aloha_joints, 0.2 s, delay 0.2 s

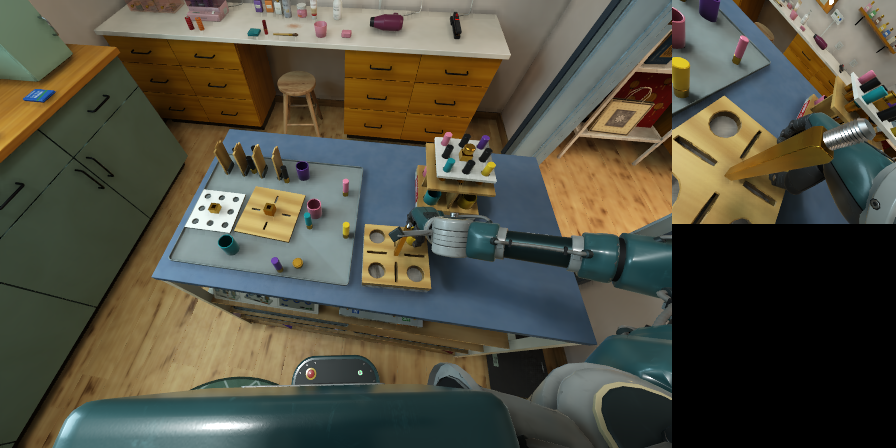R joints 63 67 -104 119 15 -55 86, 467 -244 69, 1 -3 -100, 100 -3 1, 38, tips 15 19 124, 24 71 125, 6 73 125, -10 43 56, -22 42 51. Torso joints 857. Base. Head -1 59. Camera 141 -28 702, 50 0 -87, -2 -100 -2
[1.106, 1.161, -1.817, 2.082, 0.260, -0.964, 1.506, 0.40, 0.015, 0.019, 0.124, 0.024, 0.071, 0.125, 0.006, 0.073, 0.125, -0.010, 0.043, 0.056, -0.022, 0.042, 0.051, 0.857, 0.000, 0.000, 0.000, -0.019, 1.032]

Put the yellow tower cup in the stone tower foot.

[1.104, 1.161, -1.817, 2.083, 0.257, -0.964, 1.508, 0.57, 0.015, 0.011, 0.124, 0.024, 0.080, 0.125, 0.006, 0.082, 0.125, -0.010, 0.042, 0.060, -0.022, 0.041, 0.054, 0.857, 0.000, 0.000, 0.000, -0.019, 1.032]
